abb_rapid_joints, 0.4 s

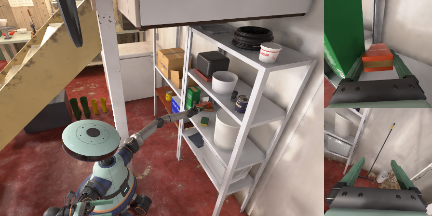R joints 45 67 48 139 -69 87 7, 261 -250 1084, 82 57 -7, 55 -72 42, 80. L joints 111 78 -122 32 -152 31 87, 350 960 884, 21 96 -18, 97 -18 17, 69. Torso joints 86. Camera 643 -558 1938, -34 74 -59, 91 42 1
T_ROB_R: MoveAbsJ [45.0,67.1,47.6,139.0,-68.6,86.5,7.4], vmax, fine, tool0;
T_ROB_R: g_MoveTo 80.0;
T_ROB_L: MoveAbsJ [111.4,78.4,-121.6,32.3,-152.3,31.1,87.1], vmax, fine, tool0;
T_ROB_L: g_MoveTo 68.8;
Set_torso [86.4];

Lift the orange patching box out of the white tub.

T_ROB_R: MoveAbsJ [45.0,67.1,47.5,139.0,-68.6,86.5,7.4], vmax, fine, tool0;
T_ROB_L: MoveAbsJ [121.3,77.4,-116.8,38.1,-142.4,48.3,68.8], vmax, fine, tool0;
T_ROB_L: g_MoveTo 59.4;
